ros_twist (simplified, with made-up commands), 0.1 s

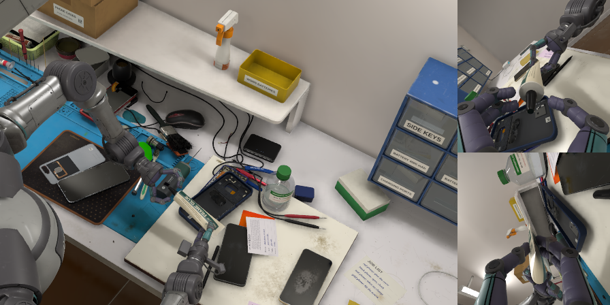R 452 86 93, 57 82 -5, -25 11 -96, 4, tips 0 -7 95, 8 6 96, -8 9 96. L 399 175 111, 55 -82 -19, -68 -30 -68, 31, tips 0 21 84, 8 -22 85, -8 -20 85. Camera 66 -696 1295, 31 60 -74, 94 -31 13

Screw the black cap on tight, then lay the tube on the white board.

right_twist: {linear: {x: 0.000, y: 0.000, z: 0.000}, angular: {x: 0.00, y: 0.00, z: 0.00}}
right_gripper: {position: 0.000}
right_thumb: {thumb_x: 0.000, thumb_y: 0.000, thumb_z: 0.000}
right_index: {index_x: 0.000, index_y: 0.000, index_z: 0.000}
right_middle: {middle_x: 0.000, middle_y: 0.000, middle_z: 0.000}
left_twist: {linear: {x: -0.014, y: 0.020, z: 0.003}, angular: {x: 0.00, y: 0.00, z: 0.00}}
left_gripper: {position: 0.030}
left_thumb: {thumb_x: 0.000, thumb_y: 0.000, thumb_z: 0.000}
left_index: {index_x: 0.000, index_y: 0.000, index_z: 0.000}
left_middle: {middle_x: 0.000, middle_y: 0.000, middle_z: 0.000}
